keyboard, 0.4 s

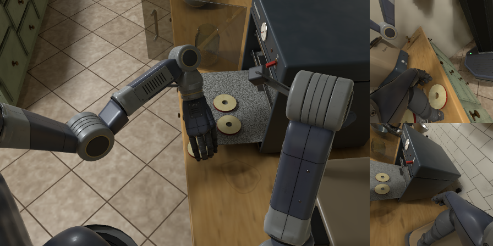R 228 526 387, 0 100 0, 65 0 76, 96, tips 15 -12 123, 21 106 124, 4 106 125, -13 107 122, -28 104 102. L 26 774 549, 14 99 0, -16 2 99, 83, tips 15 3 124, 21 -96 126, 4 -96 125, -12 -96 122, -27 -95 107. Camera 807, -1 78 62, 100 1 0

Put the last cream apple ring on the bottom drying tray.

L> d2 f17 x1
